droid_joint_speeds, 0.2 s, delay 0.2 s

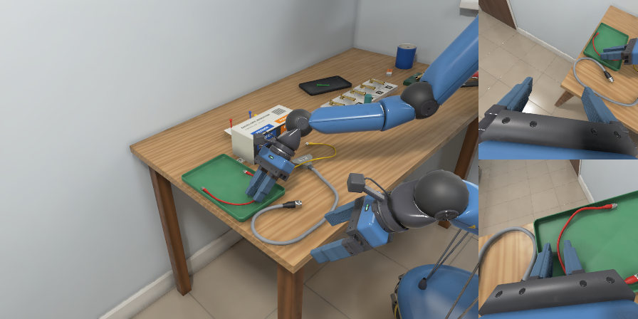R joints -11 31 60 28 -53 139, 722 -8 26, 52 48 -71, 68 -74 0, 24. L joints 15 1 121 25 -80 152, 560 250 138, 71 -23 -66, -31 -95 0, 94. Torso joints 627. Base. Camera 638 794 681, 12 -82 -56, -99 -11 -6

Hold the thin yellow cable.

[0.01, -0.07, 0.26, -0.05, -0.17, 0.09, 0.74, 0.00, 0.00, 0.01, 0.00, 0.00, 0.00, 0.00, 0.000, 0.000, 0.000, 0.00]
